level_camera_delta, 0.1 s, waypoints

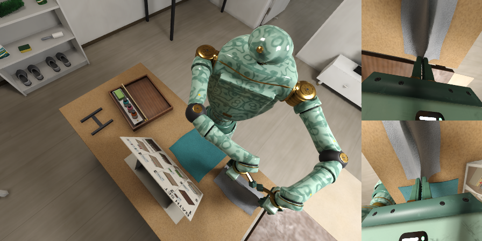R 330 850 163, 0 100 1, -72 0 -69, 4. L 471 852 29, 0 100 -2, 72 2 69, 4. Base. Camera 1745, 9 88 46, 100 -10 0

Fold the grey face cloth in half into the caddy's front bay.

R500430500501500500496 L500430500500500501496 B500501500
